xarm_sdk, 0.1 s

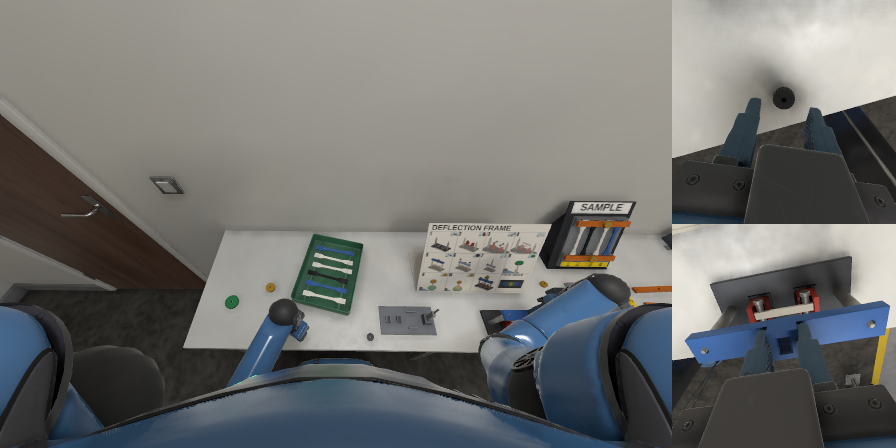R 299 -652 136, 0 0 -100, 0 -100 0, 27. L 262 135 54, -1 0 -100, -51 -86 1, 46. Base. Head 0 54. Camera 104 0 897, 59 0 -81, 0 -100 0
right.set_servo_cartesian([298.9, -652.3, 136.0, -179.7, 0.0, -0.2])
right.set_gripper_position(249)
left.set_servo_cartesian([261.6, 135.5, 54.1, 179.5, 0.3, -30.8])
left.set_gripper_position(415)
base.move(0.0, 0.0, 0.0)
head.move(0.1, 54.0)

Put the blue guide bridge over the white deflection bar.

right.set_servo_cartesian([299.0, -652.4, 132.7, -179.8, 0.0, -0.2])
right.set_gripper_position(0)
left.set_servo_cartesian([261.5, 135.7, 54.1, 179.5, 0.3, -30.8])
base.move(0.0, -0.1, 0.0)
